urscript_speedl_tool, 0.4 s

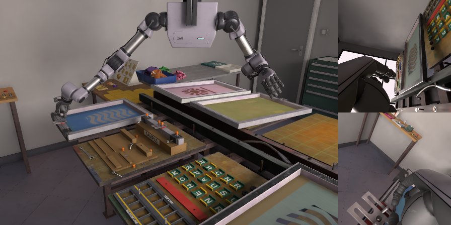R -656 618 1496, -3 100 -4, -71 1 71, 4, tips 16 32 107, 22 59 109, 5 44 68, -11 40 60, -27 37 55. L 507 386 1216, 48 74 -47, 44 26 86, 96, tips 15 12 123, 26 -105 124, 5 -106 125, -16 -106 122, -40 -102 103. Base. Camera 668, 0 36 93, 100 0 0

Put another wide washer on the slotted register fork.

speedl(in_tool([-0.027, 0.006, -0.030, 0.00, 0.00, 0.00]), a=5) # right
rq_move(255) # right
set_thumb([0.000, 0.000, 0.000]) # right
set_index([0.000, -0.003, 0.001]) # right
set_middle([0.000, 0.000, -0.002]) # right
set_ring([0.000, 0.002, -0.001]) # right
set_little([0.000, 0.003, -0.003]) # right
speedl(in_tool([0.000, 0.000, 0.000, 0.00, 0.00, 0.00]), a=5) # left
rq_move(0) # left
set_thumb([0.000, 0.000, 0.000]) # left
set_index([0.000, 0.000, 0.000]) # left
set_middle([0.000, 0.000, 0.000]) # left
set_ring([0.000, 0.000, 0.000]) # left
set_little([0.000, 0.000, 0.000]) # left
set_base([0.000, 0.000, 0.000])
